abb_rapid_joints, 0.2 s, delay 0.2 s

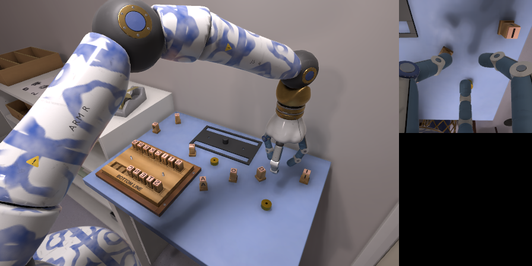R joints -7 53 -43 75 35 66 79, 596 -164 78, -1 -1 -100, -46 -89 1, 42, tips 0 -29 147, 25 14 146, -25 14 146. Torso joints 512. Base. Camera 131 -263 510, 64 49 -60, 57 -82 -6
MoveAbsJ [-7.2,52.8,-42.5,74.9,35.4,66.2,79.0], vmax, fine, tool0;
g_MoveTo 42.0;
Set_thumb [0.0,-29.2,147.1];
Set_index [25.1,14.3,146.5];
Set_middle [-25.1,14.3,146.2];
Set_torso [512.3];
Set_base [0.0,0.0,0.0];

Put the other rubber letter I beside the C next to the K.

MoveAbsJ [3.6,65.3,-45.0,52.7,41.6,74.9,106.2], vmax, fine, tool0;
g_MoveTo 41.8;
Set_thumb [0.0,-29.3,147.0];
Set_index [24.5,14.4,146.4];
Set_middle [-25.2,14.3,146.1];
